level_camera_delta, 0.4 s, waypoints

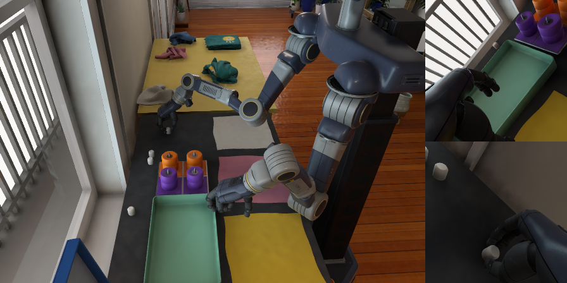R -193 829 1204, 0 100 0, -98 0 -20, 14, tips 15 31 124, 25 61 125, 6 59 125, -10 40 59, -21 40 53. L 50 695 623, 0 100 0, 96 0 -29, 75, tips 14 -2 124, 24 -91 126, 6 -92 125, -10 -40 66, -21 -39 60. Base. Camera 848, 0 60 80, 100 0 0

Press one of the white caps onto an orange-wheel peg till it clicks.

R500459500500500500487t502514496i498493497m500495498r500501498l500501499 L500500500500500500499t500500500i500500500m500500500r500500500l500499500 B500500500
